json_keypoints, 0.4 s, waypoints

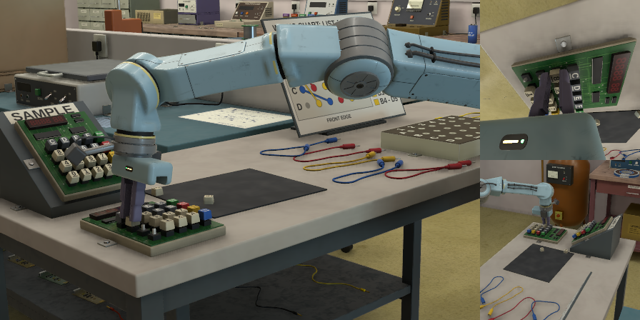R 657 -437 909, 17 0 -99, -3 -100 -1, 15. Camera 1334 547 1259, -66 -71 -23, -73 68 -2
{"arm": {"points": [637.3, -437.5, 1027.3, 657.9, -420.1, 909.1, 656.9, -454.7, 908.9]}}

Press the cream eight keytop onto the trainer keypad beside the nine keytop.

{"arm": {"points": [636.6, -438.8, 1029.3, 657.0, -414.3, 911.0, 655.6, -463.9, 910.9]}}
